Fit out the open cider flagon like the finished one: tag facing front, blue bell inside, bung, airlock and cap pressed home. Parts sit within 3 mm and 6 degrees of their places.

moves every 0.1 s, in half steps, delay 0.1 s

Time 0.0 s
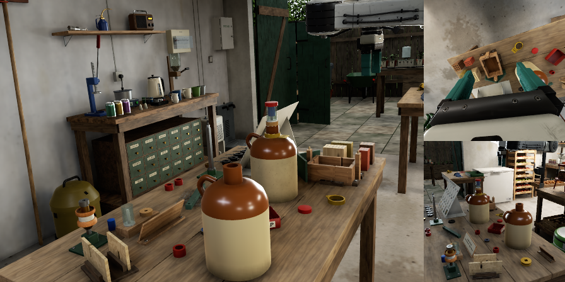C514 R638533581500600500436500423094e580484522

hold
B500503504
B500513514
B500525527
B500535540
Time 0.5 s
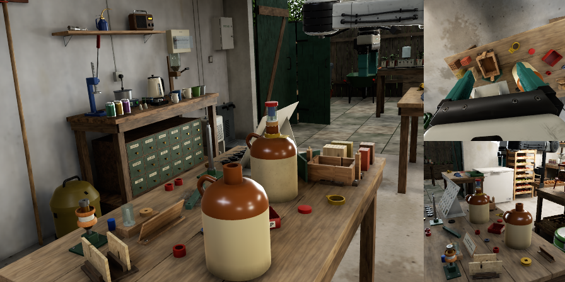C514 R628533572500600500439500420094e573484511

B500543550
B499549556
B499552559
B499552559
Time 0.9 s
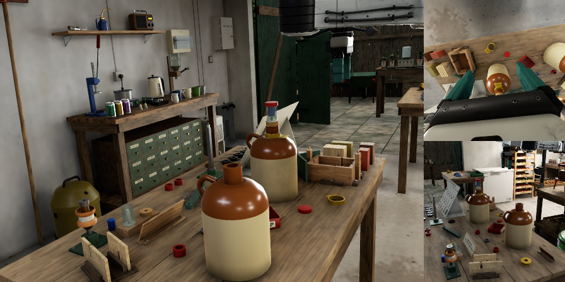C514 R592532536500600500454500411094e548484467

B499549555
B499542548
B499533538
B500522526
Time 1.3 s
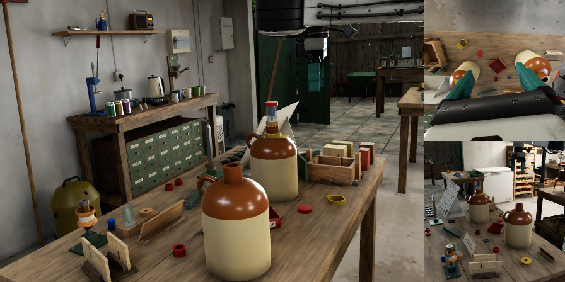C514 R565532497500600500468500405094e533485425

B500510512
hold
hold
hold
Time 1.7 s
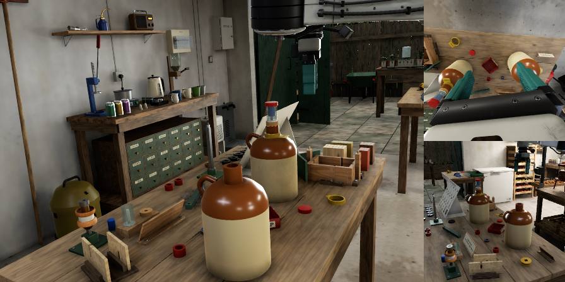C514 R563533495500600500469500405094e532484419

hold
hold
hold
R500504500
R500514500e500514500
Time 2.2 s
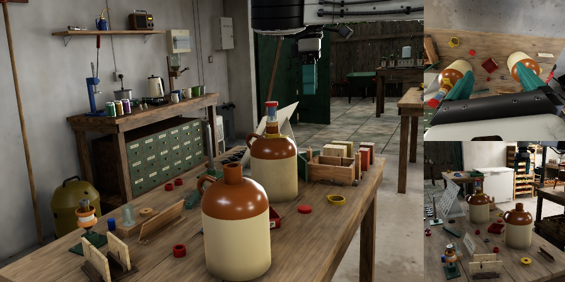C514 R563533495500600500469500405094e532485419

R500526500e500526500
R500534500e500536500
R501544498e499544497
R503548499e500546500
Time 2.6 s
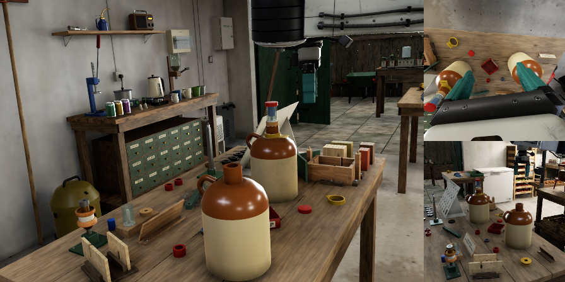C514 R563541495500600500469500405094e532492419

R502546501e500544500
R500544500e500544500
R500542500e500544500
R500540500e500544500
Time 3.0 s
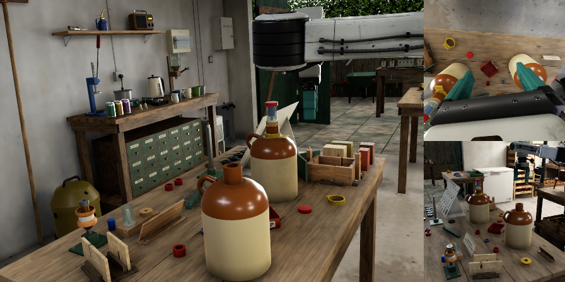C514 R563552495500600500469500405094e532502419

R500544500e500546500
R500544500e500546500
R500546500e500546500
R501544498e499544497
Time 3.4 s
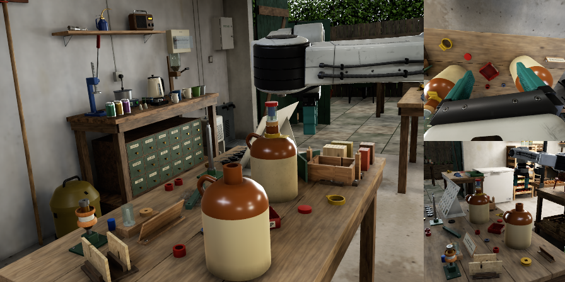C514 R563562495500600500469500405094e532512419

R501542498e499542497
R500540500e500542500
R502540501e500542500
R502542501e500544500
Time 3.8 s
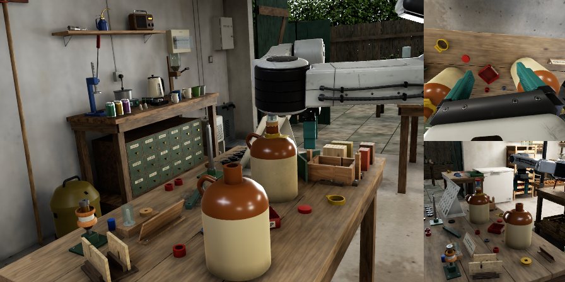C514 R563570495500600500469500405094e532521419

R500544500e500544500
R500538500e500542500
R500528500e500534500
R500516500e500520500
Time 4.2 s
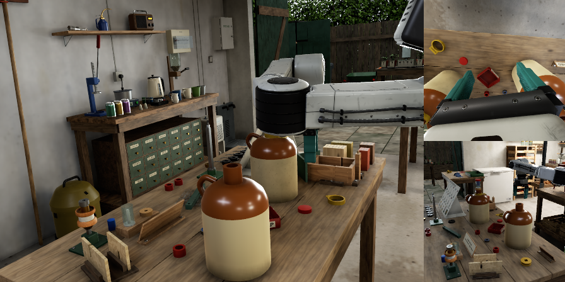C514 R564578495500600500469500405094e532530419

R500506500
hold
hold
hold
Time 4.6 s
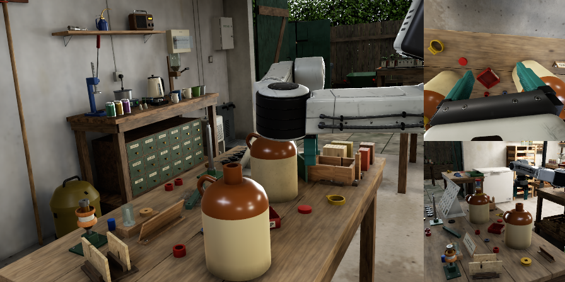C514 R564579495500600500469500405094e532531419

R505506511500508500483
R513514523500516500500
R521522538500524500500
R529528548500532500500
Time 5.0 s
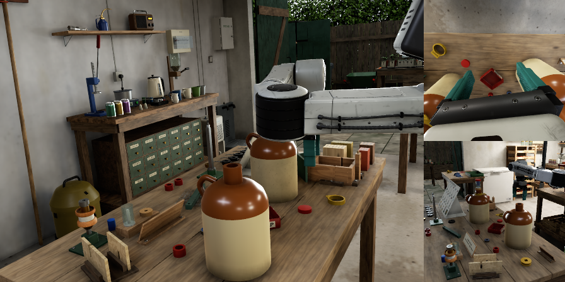C514 R567582501500600500456500410081e532532425

R534534554500536500500
R538538559502536501500
R540540562502534501500e519516573
R544542565500534500500e522516572
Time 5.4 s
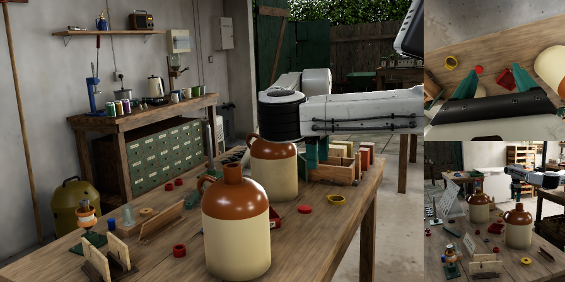C514 R575591514500600500434500425077e535537439

R543540566500536500500e527516575
R540540567500536500500e529520569
R537540567500534500500e531520566
R537540567502534501500e535516566
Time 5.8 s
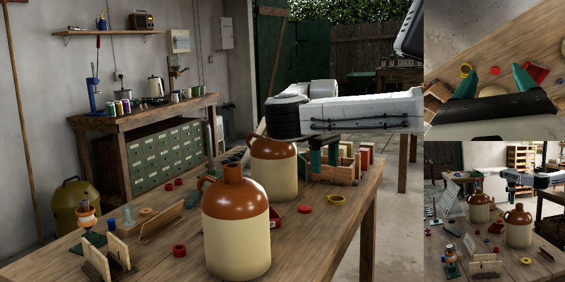C514 R584600528500600499417500445077e542540455

R538544566502536501500e538520563
R538544566503536499500e540522560
R536550562501534498500e542524556
R535554559500534500500
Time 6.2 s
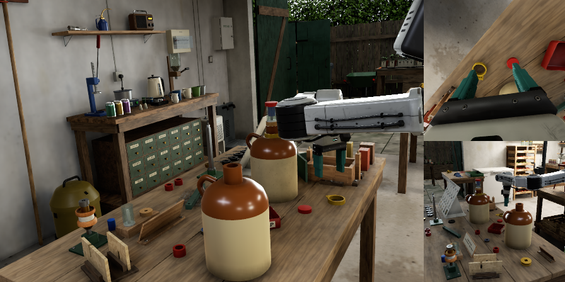C514 R592610542500600499405500469077e551545469

R533556555502534501500
R532558553502534501500
R530560546500528500500
R525560538500520500500
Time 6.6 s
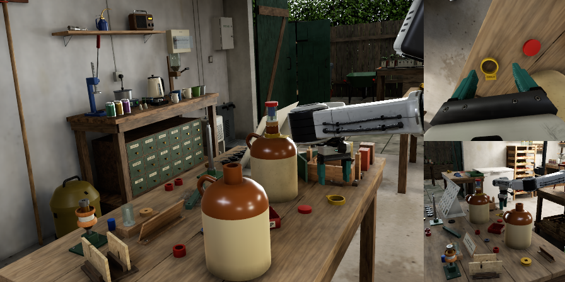C514 R598621552500600499401500489077e562552479

R515552524502510501500
R507540512e514516507
R502524504e506508502
R500512500e501504498
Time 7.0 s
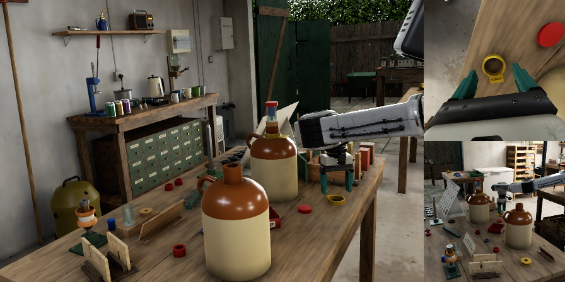C514 R600630555500600500400500494077e566556482

hold
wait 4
R500498500
R498498499
hold
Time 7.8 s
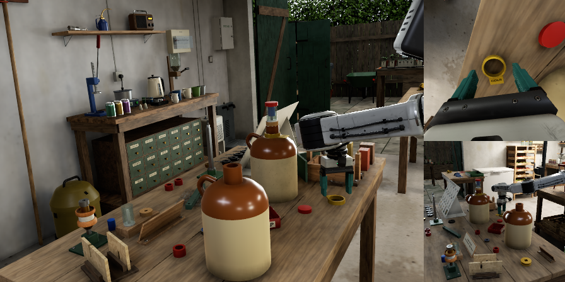C514 R600631555500600500400500494077e566556482

hold
hold
R500512500501502498500
R501526498501504498500
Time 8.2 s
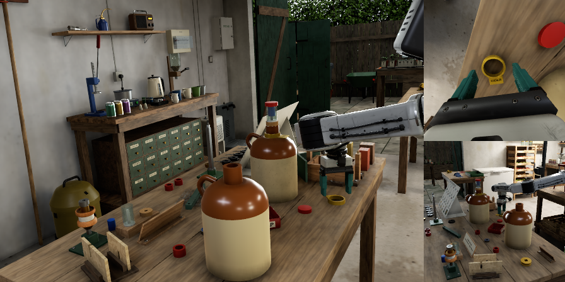C514 R600633555500600500400500495077e566557481

R501532498500504500500
R503528499
R500516500
hold
